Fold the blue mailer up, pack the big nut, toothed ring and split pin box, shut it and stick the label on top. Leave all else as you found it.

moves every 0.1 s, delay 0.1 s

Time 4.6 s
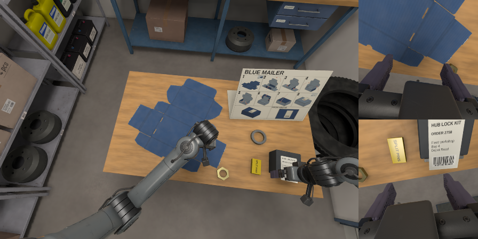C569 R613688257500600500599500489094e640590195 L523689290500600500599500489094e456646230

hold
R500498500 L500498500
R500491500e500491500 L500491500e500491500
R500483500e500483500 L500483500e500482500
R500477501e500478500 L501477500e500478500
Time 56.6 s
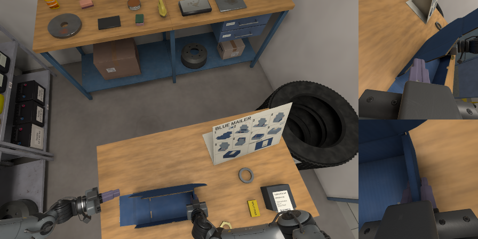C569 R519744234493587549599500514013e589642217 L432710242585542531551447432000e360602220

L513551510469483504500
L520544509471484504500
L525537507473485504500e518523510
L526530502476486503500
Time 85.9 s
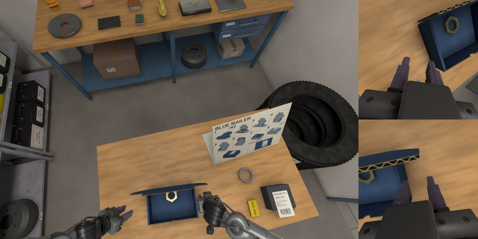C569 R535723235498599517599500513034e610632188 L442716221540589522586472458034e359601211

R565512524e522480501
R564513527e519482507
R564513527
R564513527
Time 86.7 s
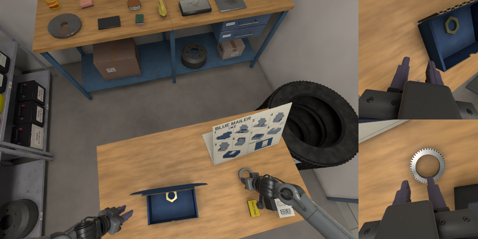C569 R596734258498599517599500513034e625618193 L442716221539589522586472458034e359601211

R517520508
R504514501
hold
hold
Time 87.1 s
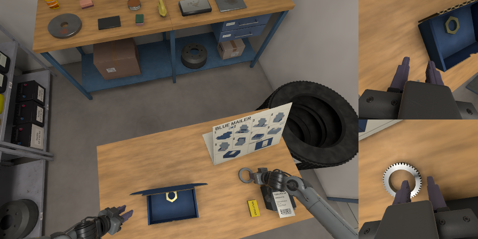C569 R603741261498599517599500513034e623621196 L442716221539589522586472458034e359601211

R499500500
hold
hold
R499506502
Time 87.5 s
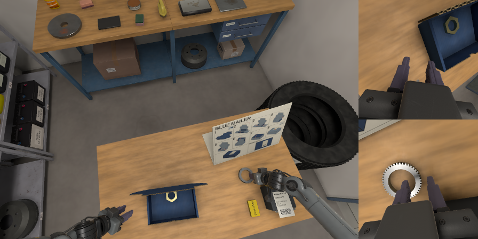C569 R604741261498599517599500513034e623621196 L442716221539589522586472458034e359601211

R499512503
R498515502
R500513501
R500508500
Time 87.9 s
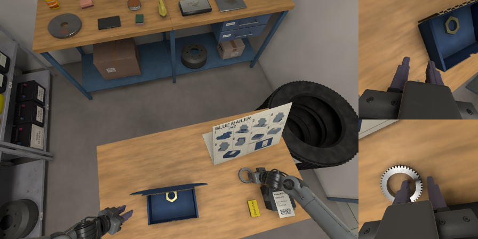C569 R603746262498599517599500513034e619625198 L442716221539589522586472458034e359601211

hold
hold
hold
R500500500500500500466
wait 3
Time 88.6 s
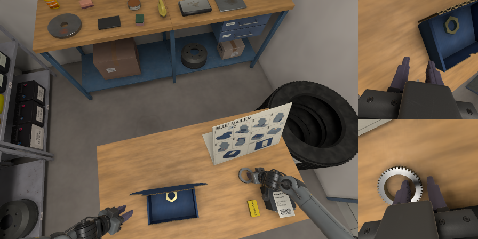C569 R603747262498599517599500513034e619625198 L442716221539589522586472458034e359601211

hold
hold
hold
hold
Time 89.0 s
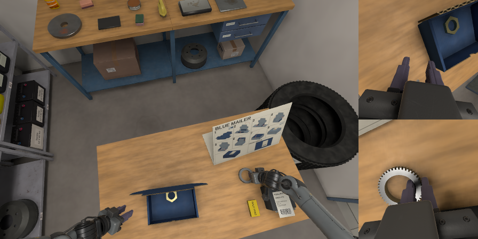C569 R603747262498599517599500513015e619625198 L442716221539589522586472458034e359601211

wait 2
R500490500
R499480499
R495469497
R485463494e518479491
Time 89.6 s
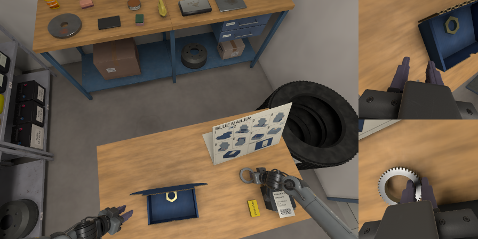C569 R602739261498598517599499513015e623621195 L442716221540589522586472458034e359601211

R465470486e511486490
R447482477e500498488
R436489472e493507487
R436489473e490511488
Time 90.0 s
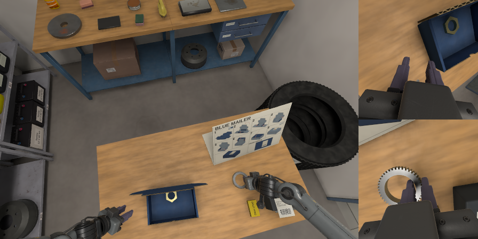C569 R582730253498599517599499513015e624618190 L442716221539589522586472458034e359601211

R437488474
R437489473
R437490472
R437490474
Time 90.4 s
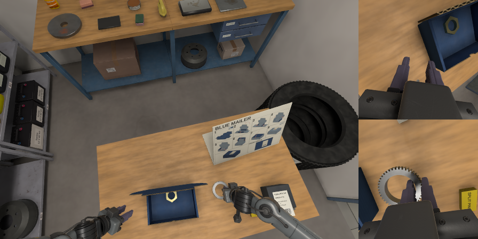C569 R557725242498599517599499513015e619623186 L442716221539589522586472458034e359601211

R436491475
R435493477e475523518
R434496481e470526530
R434498484e462527535
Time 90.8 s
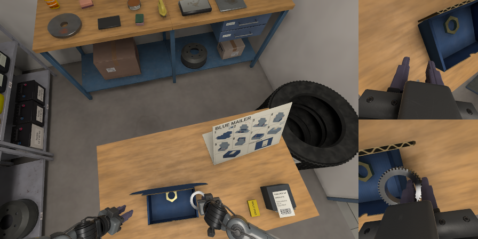C569 R525722231498598517599499513015e605636192 L442716221539589522586472458034e359601211

R432499482e454526535
R433501481
R436506483
R443513485
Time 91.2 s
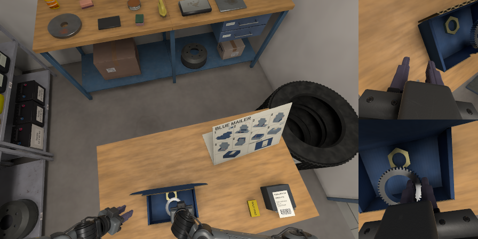C569 R500723225499598518599499513015e589644204 L442716221539589522586472458034e359601211

R464528490
R486541495
R500542498
R502536500
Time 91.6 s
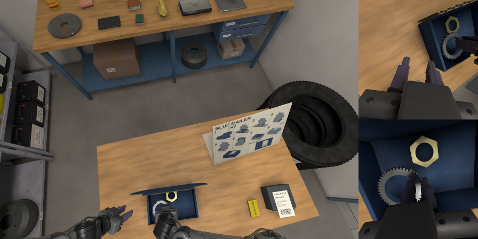C569 R487737221499598517599499513015e570649202 L442716221539589522586472458034e359601211

R501524500
R501512499
R501504500500500501500
hold
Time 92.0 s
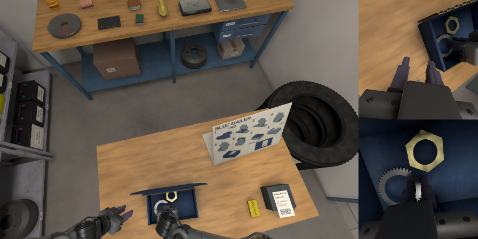C569 R487746221498598517599500513015e566650199 L442716221539589522586472458034e359601211

hold
hold
R499500500500500500515
hold
hold
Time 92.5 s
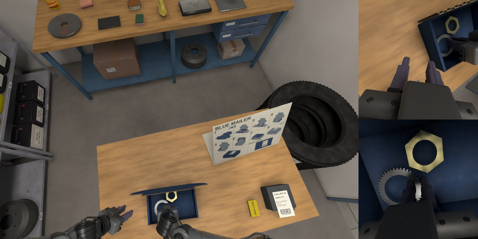C569 R487746221498598517599500513015e566650199 L442716221539589522586472458034e359601211

hold
hold
R501500500
hold
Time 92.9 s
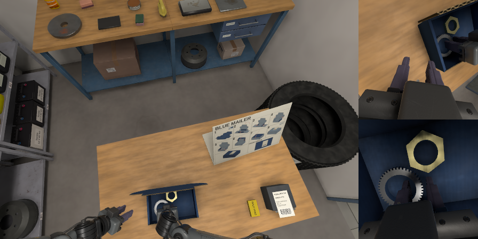C569 R487746221498598517599500513030e566650199 L442716221539589522586472458034e359601211

hold
hold
R500489499e507500505
R500476499
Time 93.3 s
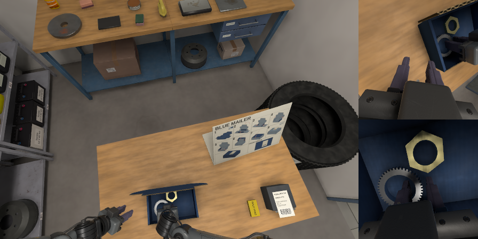C569 R487746221498599517599500513030e566650199 L442716221539589522586472458034e359601211

R501462500
R503454498500500500540
R514456499
R530465500
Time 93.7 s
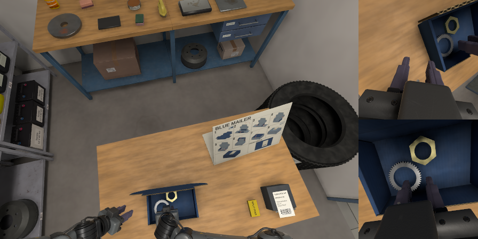C569 R489726220497598517599501513030e576648205 L442716221539589522586472458034e359601211

R549481501
R562495502
R568501502
R568502502e556469477
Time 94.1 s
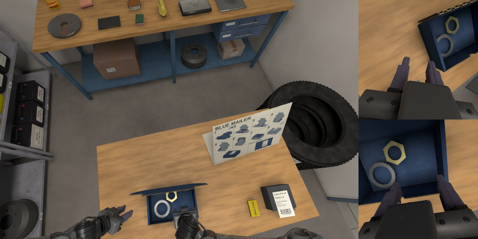C569 R514721221498598517599500513070e599640201 L442716221540589522586472458034e359601211

R567503503e551465476
R567504503e546462477
R567508500e541461483
R566511498e535462490
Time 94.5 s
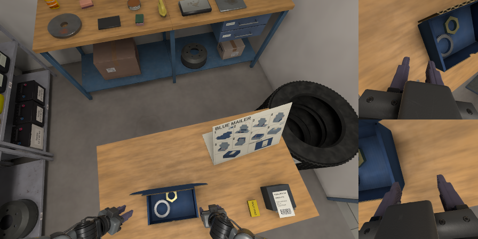C569 R540723222498598517599500513070e616628193 L442716221540589522586472458034e359601211

R566513498e529463495
R566514497e524466498
R565515497e520469499
R565515497
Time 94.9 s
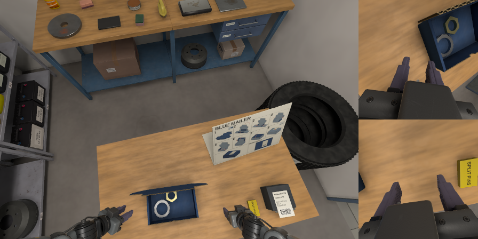C569 R573730220498598517599500513070e631608190 L442716221540589522586472458034e359601211

R565516497
R560518497
R540520498
R518520499
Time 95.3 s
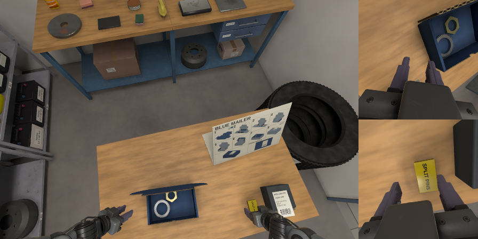C569 R596736219498598517599500513070e635602190 L442716221540589522586472458034e359601211

R503513500
R500504500
hold
hold
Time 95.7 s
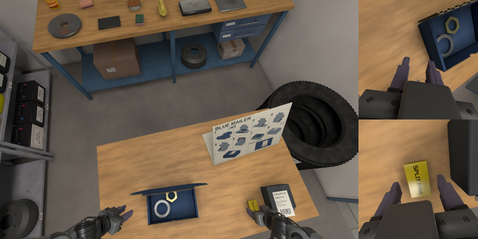C569 R598741219498598517599500513070e633605190 L442716221539589522586472458034e359601211

R499506502
R500512503
R500514503
R500513501
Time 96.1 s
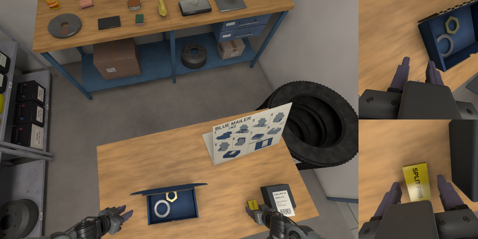C569 R598744220497598517599500513070e632607190 L442716221539589522586472458034e359601211

R500508500
hold
hold
hold
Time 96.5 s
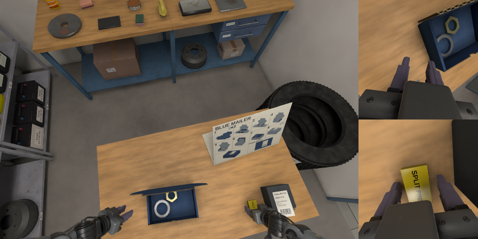C569 R598747220498598517599500513070e630610191 L442716221539589522586472458034e359601211

hold
R500500500500500500470
hold
hold
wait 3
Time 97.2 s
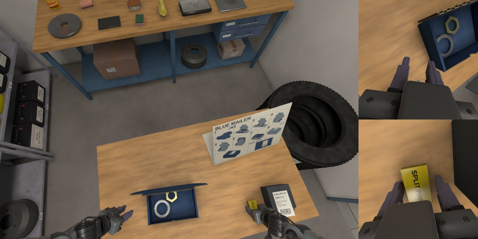C569 R598747220498598517599500513055e630610191 L442716221539589522586472458034e359601211

hold
hold
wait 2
R500491500
R499480500
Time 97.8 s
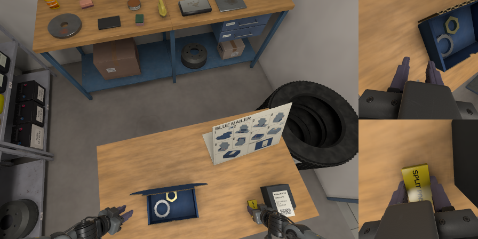C569 R598746220498598517599500513044e631609191 L442716221539589522586472458034e359601211

R495470500
R485465500
R464471501
R443480503e495511503
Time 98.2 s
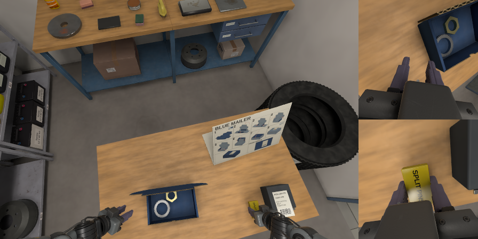C569 R591732220498598517599500513044e635601190 L442716221540589522586472458034e359601211

R431486503e488524504
R432487503
R434488502
R433488503
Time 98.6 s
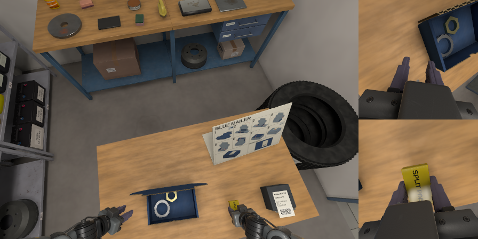C569 R565727221498598517599500513044e630610191 L442716221539589522586472458034e359601211

R432489503e469539506
R432491503e463541511
R432495504e457541516
R432499503e452539520
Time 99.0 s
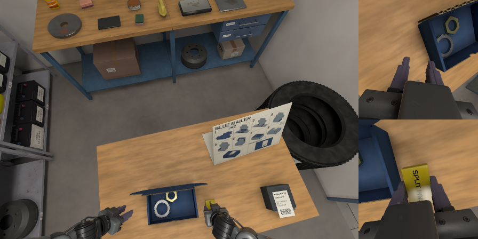C569 R531722223498598517599500513044e612631195 L442716221539589522586472458034e359601211

R436506503e449534520
R444515503e450528514
R466529502e462519501
R487541500e475511491
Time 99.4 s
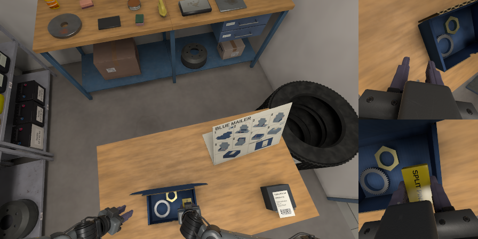C569 R508729224498598517599500513044e591644200 L442716221539589522587472458034e359601211

R499542499e482507490
R501536499e486505494
R501524500
R501512500
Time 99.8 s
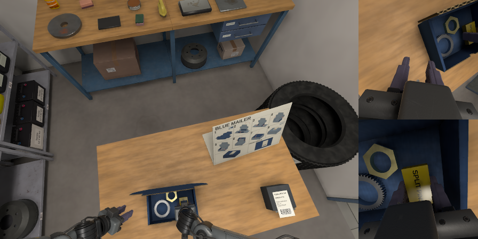C569 R507744224498598517599500513044e586646198 L442716221539589522586472458034e359601211

R500504500
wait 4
R500500500500500500515
hold
hold
hold
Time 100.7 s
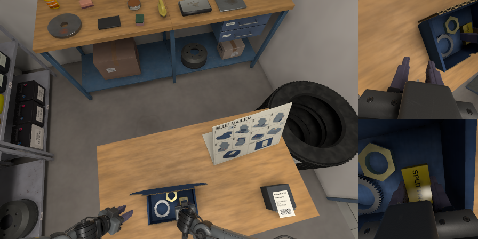C569 R507746224498598517599500513044e584646197 L442716221539589522586472458034e359601211

hold
hold
hold
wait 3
R501486500
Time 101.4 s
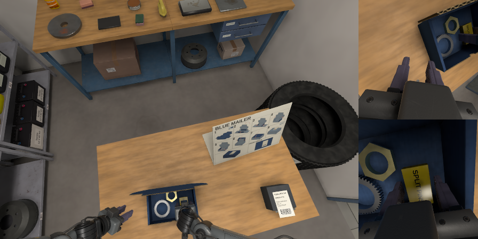C569 R507746224498598517599500513059e584646197 L442716221539589522586472458034e359601211

R501470499
R501454499
R503445499500498499477
R511454501498485497500
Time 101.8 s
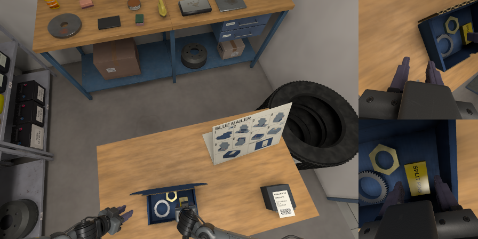C569 R508731224497598517599500513059e592643200 L442716221540589522586472458034e359601211

R519469505497470495500
R525479508497461494500
R526484509496459494500
R522488507497466495500
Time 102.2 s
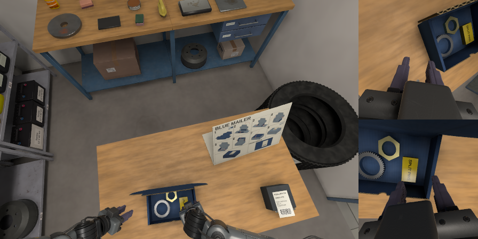C569 R516717226498599512582495556037e602638194 L442716221540589522586472458034e359601211

R516492504498476497500
R509496504499487498500
hold
R499500500
